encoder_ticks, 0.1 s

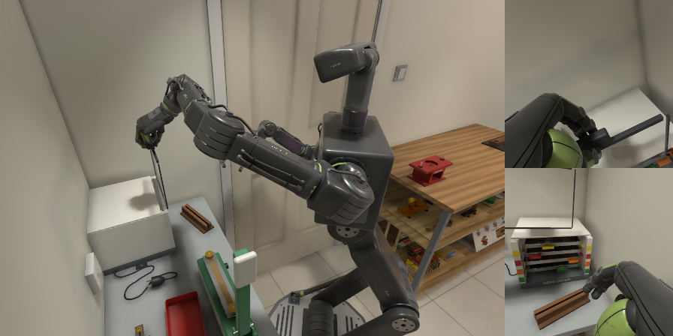R joints 7 38 4 128 58 -71 32, 440 -201 223, 13 57 -81, 98 5 20, 56, tips 15 12 124, 24 82 125, 6 82 125, -10 40 66, -21 39 60. L joints 118 8 -102 67 75 -85 99, 634 38 426, 21 -14 -97, -78 -62 -8, 7, tips 15 -37 124, 23 -59 125, 6 -58 125, -10 -43 56, -22 -42 51. Torso joints 451. Base. Camera 135 766 814, 19 -84 -51, -98 -21 -1
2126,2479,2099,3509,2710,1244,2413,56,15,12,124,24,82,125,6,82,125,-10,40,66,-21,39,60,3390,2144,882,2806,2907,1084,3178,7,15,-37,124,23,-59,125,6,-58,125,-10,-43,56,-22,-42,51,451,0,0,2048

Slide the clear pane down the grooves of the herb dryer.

2131,2484,2098,3511,2715,1233,2423,56,15,12,124,24,83,125,6,82,125,-10,40,65,-21,39,60,3362,2076,885,2688,2898,1106,3131,0,16,-53,118,22,-51,122,5,-50,121,-11,-42,56,-22,-42,51,451,0,0,2048
